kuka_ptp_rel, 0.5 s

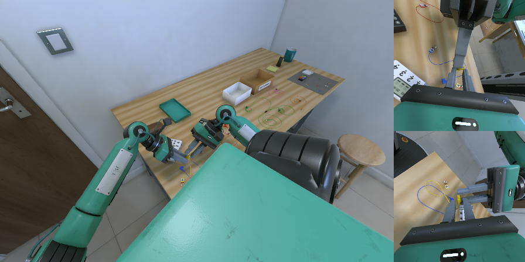R joints -24 34 27 131 -92 89 -121, 350 -320 103, 24 71 -66, 61 42 67, 19. L joints 47 -13 -66 75 -96 88 -41, 358 -290 92, -61 -42 -67, -76 55 35, 16. Torso joints 652. Camera 104 -63 641, 42 -51 -75, -77 -64 0

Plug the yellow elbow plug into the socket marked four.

R: PTP_REL {A1 0.78, A2 -0.08, A3 -1.45, A4 -0.91, A5 -0.93, A6 -0.56, A7 -0.34}
L: GRIP(0.0)
